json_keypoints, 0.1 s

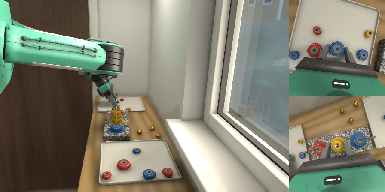R 561 165 120, 47 -15 -87, -31 -95 0, 43. L 623 474 19, 50 -8 -86, -16 -99 0, 51. Base. Camera 304 -922 516, 33 89 -30, 94 -34 2
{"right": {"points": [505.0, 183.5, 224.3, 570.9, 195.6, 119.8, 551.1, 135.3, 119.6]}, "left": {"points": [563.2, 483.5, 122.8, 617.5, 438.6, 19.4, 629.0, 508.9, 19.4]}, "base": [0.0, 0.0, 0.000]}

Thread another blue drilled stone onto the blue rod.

{"right": {"points": [505.4, 183.5, 224.4, 571.2, 195.6, 119.9, 551.4, 135.2, 119.7]}, "left": {"points": [563.5, 482.7, 120.5, 618.5, 442.5, 17.0, 628.4, 503.1, 16.9]}, "base": [0.0, 0.1, 0.000]}
